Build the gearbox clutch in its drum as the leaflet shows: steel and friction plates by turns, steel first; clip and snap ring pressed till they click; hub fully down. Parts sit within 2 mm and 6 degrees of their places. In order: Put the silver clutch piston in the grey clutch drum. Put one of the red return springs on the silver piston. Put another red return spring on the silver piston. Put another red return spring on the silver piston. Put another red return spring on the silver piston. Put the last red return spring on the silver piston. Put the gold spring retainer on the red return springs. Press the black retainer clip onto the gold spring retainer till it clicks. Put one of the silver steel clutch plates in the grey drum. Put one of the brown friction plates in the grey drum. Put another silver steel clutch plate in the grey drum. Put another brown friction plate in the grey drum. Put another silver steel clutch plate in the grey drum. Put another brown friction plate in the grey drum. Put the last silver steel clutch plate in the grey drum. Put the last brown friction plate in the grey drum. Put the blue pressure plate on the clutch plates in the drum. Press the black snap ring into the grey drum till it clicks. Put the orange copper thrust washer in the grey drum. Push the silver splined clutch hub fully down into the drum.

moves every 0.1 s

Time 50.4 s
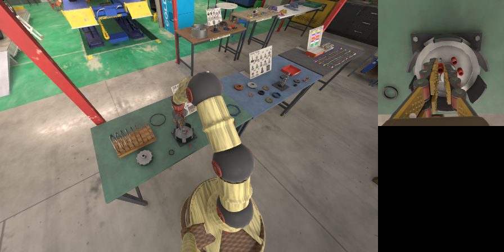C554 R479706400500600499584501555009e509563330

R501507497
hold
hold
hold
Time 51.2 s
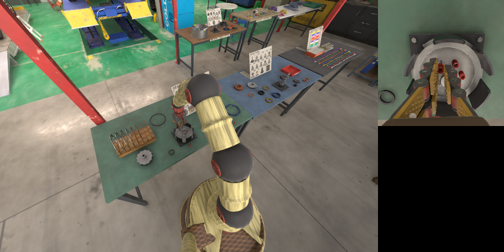C554 R479708400500600500583500555009e508565331

hold
R502503499
R501508498
R501510498
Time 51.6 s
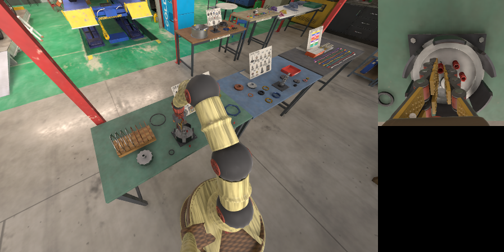C554 R479711400500600500583500555009e508566332

R501509499
R501507499
R501506499
R501506499
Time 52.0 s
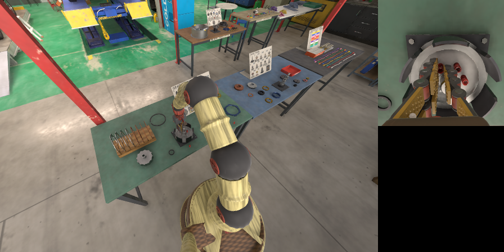C554 R479714400500600500583500555009e507568334

R501506499
hold
R501501499
hold
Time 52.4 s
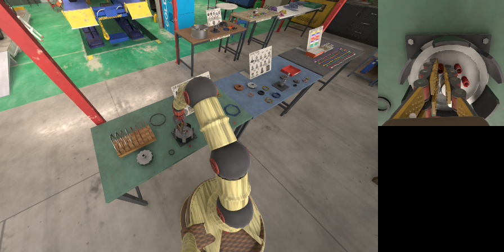C554 R479715400500600500583500555009e507569334

hold
R501501499500500500514
R501501499500500500506
hold
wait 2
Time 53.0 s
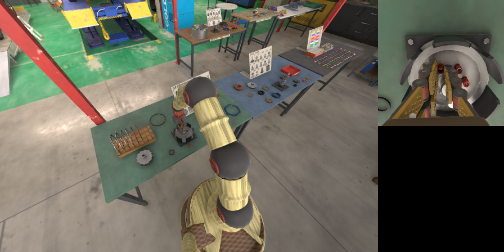C554 R479716400500600500583500555014e507569334

hold
R502493500
R502486499
R501477499
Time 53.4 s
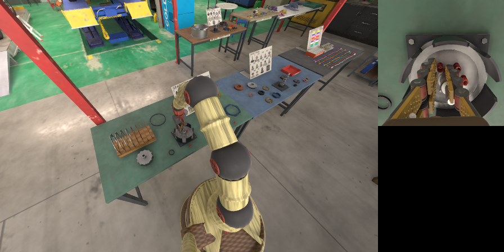C554 R479713400500600500583500555015e507568333

R501469499
R502458499
R503447499500499500500
R505439498500497500500
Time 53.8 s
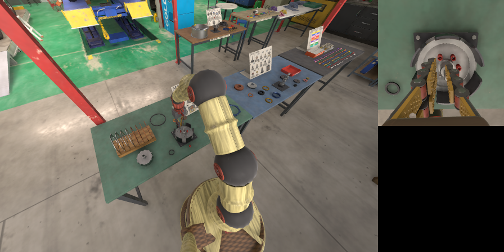C554 R480694399500600501583500556015e511559326

R509438496499496500500
R521450489499496500500
R536471479499496500500
R543489466499496500500
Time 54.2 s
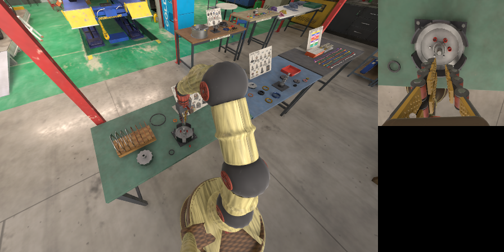C554 R490678393499600500579500561015e518547314

R538496455499496500500
R525503449500495499500
R511514449500495499500
R503530461499496499500
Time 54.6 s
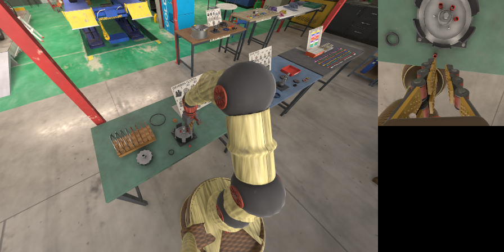C554 R498682374500600501575500566015e523540302

R500546478499496499500
R500555491499496500500
R501554496499497500500
R502544497500498500500
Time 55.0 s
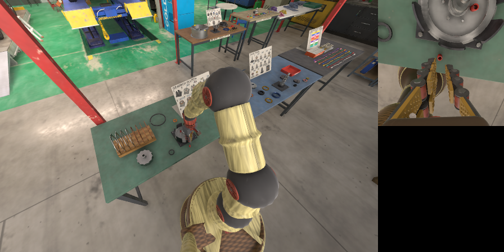C554 R498704369501600499571500570015e519548311

R502533497501498501500
R502520497
R502508498
hold
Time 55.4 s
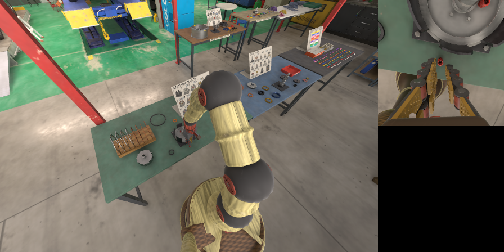C554 R498712369500600500570500571015e517554317

R501498500500500500500
hold
hold
R501511500500500500513
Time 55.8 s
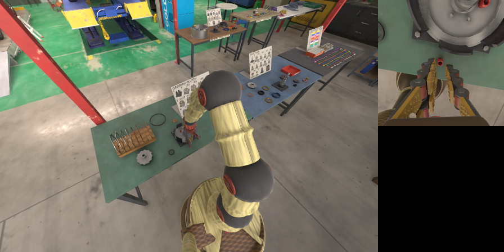C554 R498712369500600500570500571015e517554317

R501522499
R501524499
R500517500
R501508499
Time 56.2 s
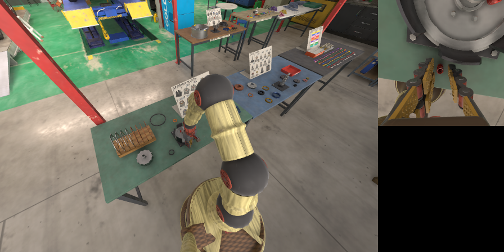C554 R498722369500600500570500571027e515560323

hold
hold
hold
R501499499
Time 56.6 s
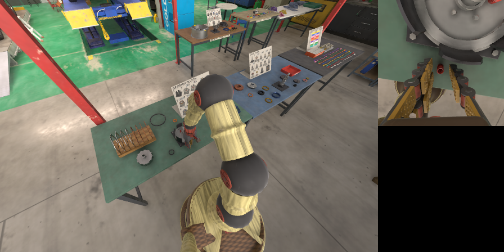C554 R498722369500600500570500571028e515560323

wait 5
R502498499
hold
R501498499
hold
R501498499
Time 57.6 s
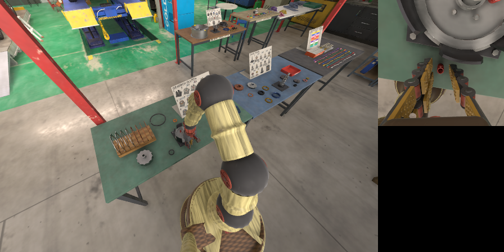C554 R498722369500600500570500571028e515560323

R501498499500500500472
hold
hold
hold
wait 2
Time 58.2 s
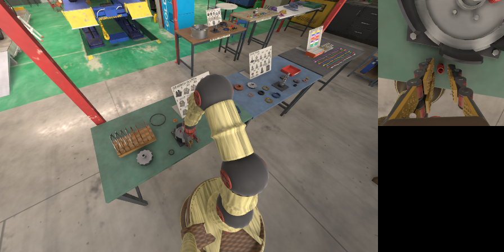C554 R498722369500600500570500571019e515560323

hold
hold
hold
hold
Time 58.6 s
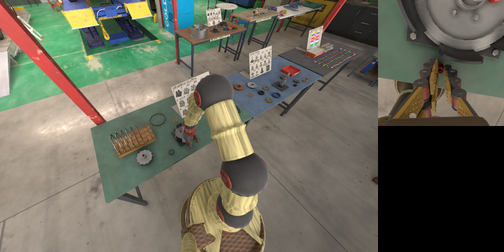C554 R498722369500600500570500571009e515560323

hold
hold
hold
hold
R501493499
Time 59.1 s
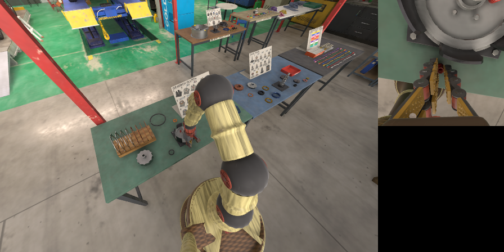C554 R498722369500600500570500571009e515560323

R501485499500499501500
R500470499500493501500
R497458500500486500500
R489451503500480500500
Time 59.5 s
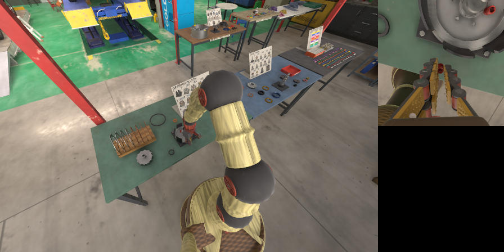C554 R497708369500600501560500580009e517553316

R480455504499476500500
R468468510499474500500
R462481516499474500500
R467489529499474500500
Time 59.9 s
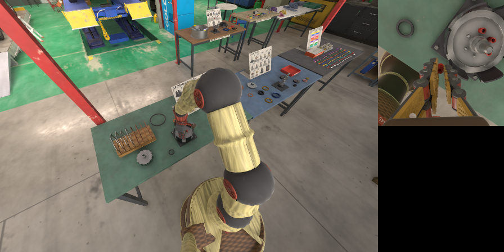C554 R483697375500600499526500597009e514549312

R477493540500474501500
R490502544500477501500
R499513540501481501500
R502526523501489501500
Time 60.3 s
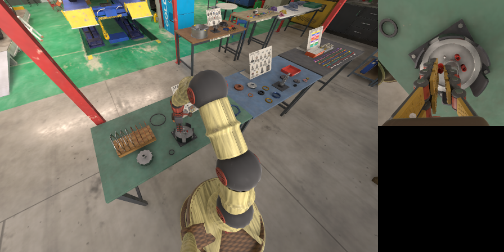C554 R479700391500600498495502600009e510556322

R502531507502496501500
R501522498
hold
hold
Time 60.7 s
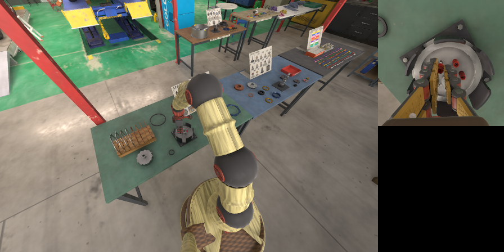C554 R479708392500600500494500600009e509561326

hold
R502504500
R502508500
R501510500
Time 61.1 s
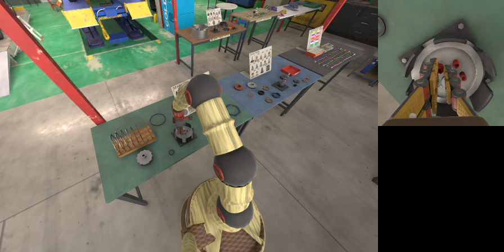C554 R479710392500600500494500600009e508563328

R501508499
R501507498
R501506499
R501506499
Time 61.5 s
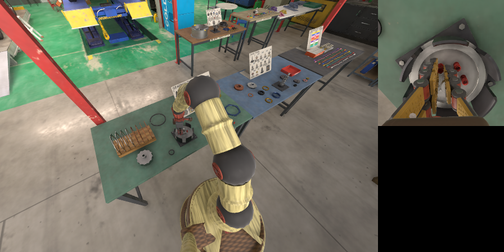C554 R479714392500600500494500600009e508565329

R501506499
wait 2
R502500499500500500514
R502500499500500500506
hold
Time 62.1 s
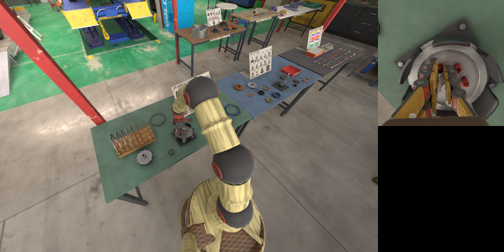C554 R479715392500600500494500600009e507566330

hold
hold
hold
R501496499
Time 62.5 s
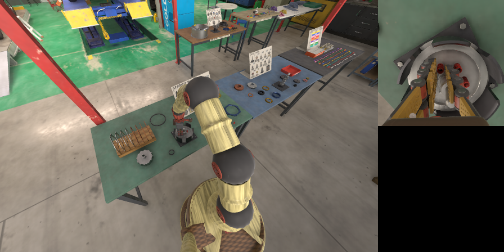C554 R479716392500600500494500600015e507566330

R501490499
R501482500
R501473500
R501465499
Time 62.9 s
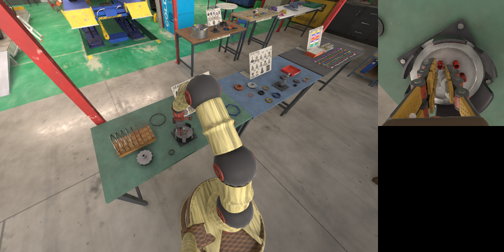C554 R479709392500600500494500600015e509562327

R502451499
R502440500
R503435501
R505435501
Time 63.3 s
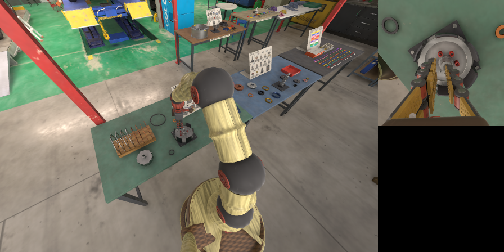C554 R480687392499600501494499600015e513551317

R508435502
R512436504
R521440506
R532448509
